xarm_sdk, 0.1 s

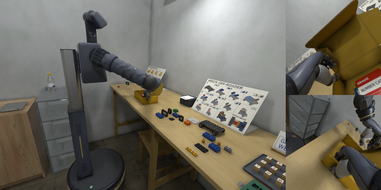R 473 -93 41, 0 1 -100, -17 99 1, 3, tips 16 36 123, 20 56 125, 5 53 125, -12 50 121, -28 53 110. L 565 93 117, 50 -3 -86, -86 5 -50, 25, tips 15 -26 124, 22 -66 125, 4 -67 125, -13 -68 121, -27 -70 109. Base. Camera -91 -1088 477, 44 84 -32, 89 -46 3
right.set_servo_cartesian([473.1, -93.2, 40.6, 179.7, 0.3, -170.2])
right.set_gripper_position(28)
right.move_thumb(15.6, 36.5, 123.5)
right.move_index(19.9, 56.3, 124.5)
right.move_middle(4.9, 53.0, 125.0)
right.move_ring(-12.5, 49.5, 120.7)
right.move_little(-28.0, 53.0, 109.6)
left.set_servo_cartesian([564.8, 92.6, 117.1, -149.7, -0.2, -93.3])
left.set_gripper_position(225)
left.move_thumb(15.1, -26.0, 124.4)
left.move_index(21.6, -65.6, 124.8)
left.move_middle(3.6, -67.1, 124.9)
left.move_ring(-12.7, -67.5, 121.5)
left.move_little(-27.4, -70.0, 109.3)
base.move(0.0, 0.0, 0.0)

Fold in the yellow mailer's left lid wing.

right.set_servo_cartesian([472.3, -92.9, 35.6, 179.8, 0.0, -170.1])
right.set_gripper_position(0)
right.move_thumb(16.2, 66.5, 109.4)
right.move_index(19.9, 41.1, 117.7)
right.move_middle(5.0, 44.2, 120.7)
right.move_ring(-11.6, 46.0, 119.2)
right.move_little(-27.9, 53.0, 109.6)
left.set_servo_cartesian([569.7, 91.1, 115.9, -150.0, 0.1, -91.6])
left.set_gripper_position(238)
left.move_thumb(15.3, -25.9, 124.4)
left.move_index(22.0, -68.1, 125.2)
left.move_middle(3.7, -67.2, 124.8)
left.move_little(-27.4, -70.2, 109.3)
base.move(0.1, 0.0, 0.0)
